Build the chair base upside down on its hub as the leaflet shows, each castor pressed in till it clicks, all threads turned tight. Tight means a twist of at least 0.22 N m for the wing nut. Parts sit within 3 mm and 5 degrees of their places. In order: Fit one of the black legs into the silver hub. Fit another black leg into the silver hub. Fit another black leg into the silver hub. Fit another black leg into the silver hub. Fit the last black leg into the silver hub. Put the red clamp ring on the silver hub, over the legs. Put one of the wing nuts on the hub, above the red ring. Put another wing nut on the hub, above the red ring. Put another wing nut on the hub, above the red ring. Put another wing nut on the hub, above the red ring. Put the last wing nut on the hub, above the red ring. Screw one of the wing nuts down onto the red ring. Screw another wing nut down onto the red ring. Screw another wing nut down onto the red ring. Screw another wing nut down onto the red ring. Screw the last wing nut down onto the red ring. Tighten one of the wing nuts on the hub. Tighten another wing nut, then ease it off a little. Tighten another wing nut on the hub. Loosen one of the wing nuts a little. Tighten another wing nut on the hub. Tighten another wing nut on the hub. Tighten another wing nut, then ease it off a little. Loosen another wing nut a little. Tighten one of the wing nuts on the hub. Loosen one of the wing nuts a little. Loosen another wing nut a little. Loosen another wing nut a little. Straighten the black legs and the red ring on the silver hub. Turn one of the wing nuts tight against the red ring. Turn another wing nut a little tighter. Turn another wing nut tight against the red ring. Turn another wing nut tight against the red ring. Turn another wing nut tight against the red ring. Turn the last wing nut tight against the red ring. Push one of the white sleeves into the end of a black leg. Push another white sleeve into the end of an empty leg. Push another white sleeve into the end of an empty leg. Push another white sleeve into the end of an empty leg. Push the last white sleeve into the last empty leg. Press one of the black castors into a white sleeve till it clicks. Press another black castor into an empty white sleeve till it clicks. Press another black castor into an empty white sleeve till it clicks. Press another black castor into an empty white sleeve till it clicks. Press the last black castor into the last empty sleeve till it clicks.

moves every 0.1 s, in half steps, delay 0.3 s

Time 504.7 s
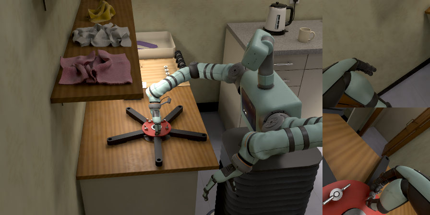C533 R497771608500600501496501400017t510525604i519552604m507557606e549718678 L548709441500600500596500528080t513510603i518411604m503410605e644655453

R501498497498570501500t505502500m498497499
R499498498498564501500t507502500
R499498498498554501500t508502500i500501500
R500496500498542501500t509501501
R499496503500524500500
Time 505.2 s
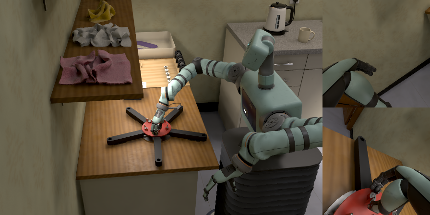C533 R498771607500600501433500425021t504523603i520554605m507558606e555714683 L548709441500600500596500529080t513510603i518411604m503410605e644655453

R499496503501510502500
hold
hold
R501498504502474499500m498498499
R500498507502446499500t511501501i500501500
